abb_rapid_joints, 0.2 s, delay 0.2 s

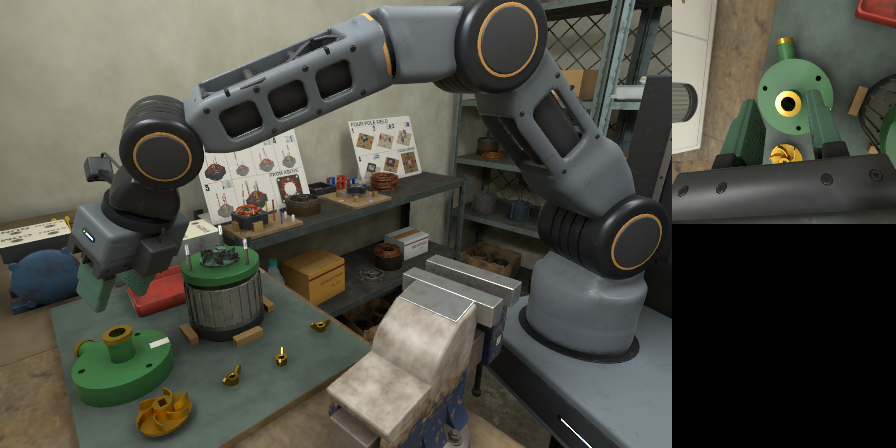R joints 3 36 74 -18 43 -128, 681 -72 1050, 44 -23 -87, -67 -72 -15, 40. Torso joints 499. Base. Camera 546 368 1259, -26 -90 -34, -96 29 -2
MoveAbsJ [3.0,36.3,74.1,-17.7,43.4,-127.8], vmax, fine, tool0;
g_MoveTo 39.7;
Set_torso [498.9];
Set_base [0.0,0.0,0.0];

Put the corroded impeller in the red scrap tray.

MoveAbsJ [12.1,26.1,76.6,0.8,58.4,-132.1], vmax, fine, tool0;
g_MoveTo 29.7;
Set_base [-0.1,0.1,0.0];
